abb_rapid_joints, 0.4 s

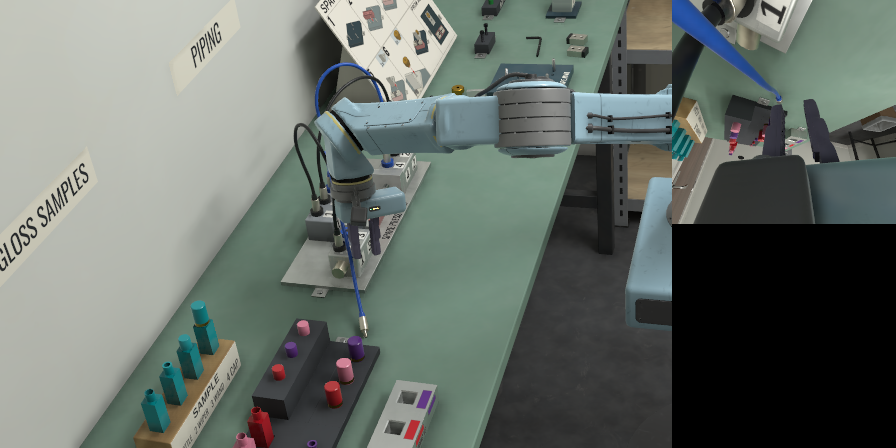R joints 122 -65 110 88 46 98 -2, 583 260 896, -5 26 -96, -79 -60 -11, 21. Torso joints 491. Base. Camera -4 1584 1901, 35 -76 -55, -93 -33 -15
MoveAbsJ [122.3,-64.8,110.3,88.4,46.0,97.5,-2.2], vmax, fine, tool0;
g_MoveTo 20.5;
Set_torso [490.8];
Set_base [0.0,0.0,0.0];

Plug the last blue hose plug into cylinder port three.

MoveAbsJ [125.1,-68.3,114.3,81.9,48.5,106.4,8.8], vmax, fine, tool0;
Set_base [0.0,0.1,0.0];
